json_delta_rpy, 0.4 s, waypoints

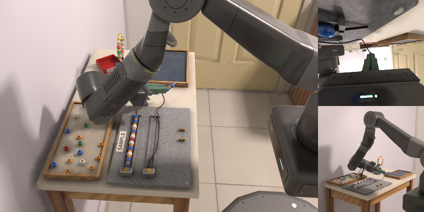R 489 -172 53, -78 -51 -36, 54 -84 2, 1. Base. Camera 443 575 637, 6 -75 -66, -100 -7 0

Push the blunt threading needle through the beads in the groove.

{"arm": {"position": {"x": -12.2, "y": 17.2, "z": -20.4}, "rotation": {"roll": 9.1, "pitch": -12.7, "yaw": -16.0}, "grip": 0.00}}
